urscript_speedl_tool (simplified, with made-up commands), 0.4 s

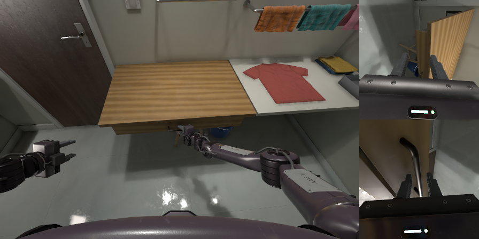R 5 751 504, -49 50 72, 5 84 -54, 31. L -425 527 263, 8 71 70, 8 -71 70, 45. Base. Head 0 52. Camera 1445, 0 79 61, 100 0 0

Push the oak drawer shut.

right: speedl(in_tool([-0.001, 0.001, -0.060, -0.01, 0.00, 0.00]), a=5)
right: rq_move(163)
left: speedl(in_tool([0.000, 0.000, 0.000, 0.00, 0.00, 0.00]), a=5)
left: rq_move(150)
set_base([0.000, 0.000, 0.000])
set_head([0.00, 0.00])
